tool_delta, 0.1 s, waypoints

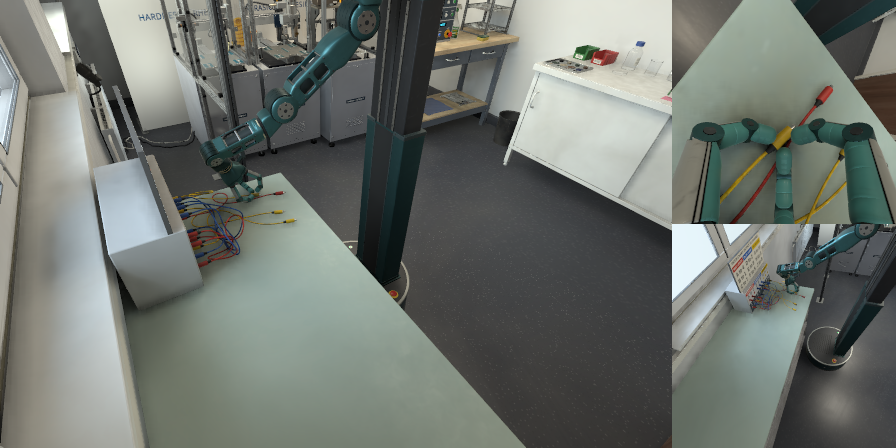R -281 783 1092, 58 81 8, 52 -29 -80, 20, tips 0 -19 136, 15 9 136, -16 9 137. Base. Camera 792, 1 64 76, 100 -2 0

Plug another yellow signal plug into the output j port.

R500501485500500500499t500500501i501500501m500500501
